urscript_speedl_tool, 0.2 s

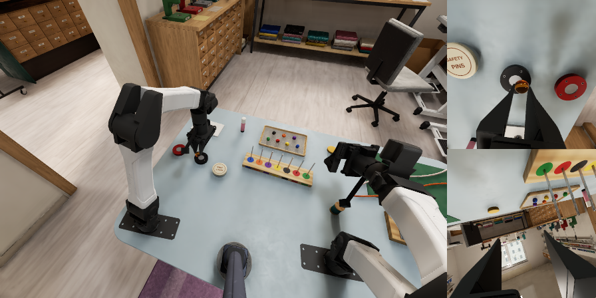R 397 518 365, -2 48 88, -99 -10 3, 75. L -108 595 474, 0 100 0, -89 0 45, 23. Camera 640, 0 77 64, 100 0 0

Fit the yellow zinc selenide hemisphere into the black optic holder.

speedl(in_tool([0.000, 0.000, 0.000, 0.00, 0.00, 0.00]), a=5) # right
rq_move(0) # right
speedl(in_tool([0.009, -0.034, 0.047, 0.00, 0.04, 0.13]), a=5) # left
rq_move(180) # left
